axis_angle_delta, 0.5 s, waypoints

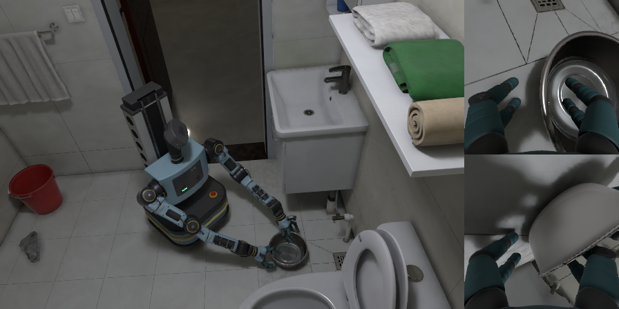R 612 119 50, 60 56 -58, -20 80 56, 70, tips 19 -43 131, 19 43 131, -19 42 131, -19 -43 131. L 598 303 52, 62 3 -79, 31 -93 21, 70, tips 19 43 131, 19 -43 131, -19 -42 131, -19 43 131. Camera 1271 -659 1861, -55 47 -69, 72 69 -10

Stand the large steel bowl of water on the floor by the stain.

right position: -1.2 -1.0 3.6; rotation: -0.02 0.02 1.00 17.1; gripper: 7.0; thumb: 0.0 0.0 0.0; index: 0.0 0.0 0.0; middle: 0.0 0.0 0.0; ring: 0.0 -0.1 0.0
left position: -3.2 0.8 7.9; rotation: 0.07 -0.99 0.15 9.6; thumb: 0.0 0.0 0.0; index: 0.0 0.0 0.0; middle: 0.0 0.0 0.0; ring: 0.0 0.1 0.0
